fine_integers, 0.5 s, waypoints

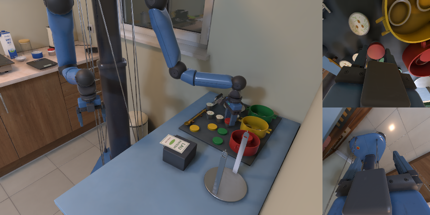R 268 -172 119, 0 0 -100, 0 -100 0, 94. L 410 526 51, 1 1 -100, 98 -20 1, 50. Base. Camera 1140 -186 716, -78 32 -53, 37 93 3
26782,-17238,11888,-31381,-1,-54,9400,40990,52555,5138,-24371,-19811,-151,5009,0,0,0

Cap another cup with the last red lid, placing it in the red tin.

26985,-16997,11903,-31412,6,-22,9400,41085,52565,8433,-24414,-19801,-14,4141,25,25,0
